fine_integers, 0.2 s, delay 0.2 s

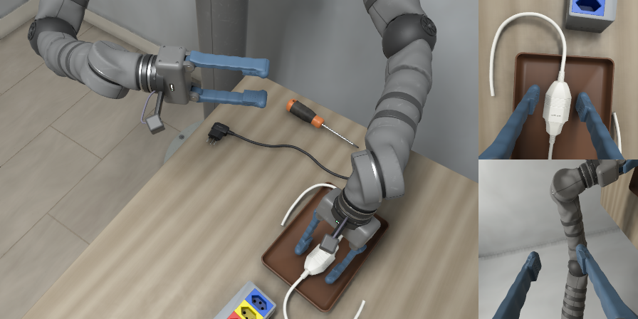R 531 115 307, 5 100 2, -6 2 -100, 60. L 717 258 26, 22 -20 -95, -67 -74 0, 62. Camera 1017 109 819, -55 -2 -84, -8 100 2
53137,11512,30734,-15489,840,91,6034,71691,25841,2588,28038,-10780,4296,6244

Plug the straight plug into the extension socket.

53133,11519,30732,-15491,835,89,6034,71364,26059,3689,28093,-10669,4295,6244
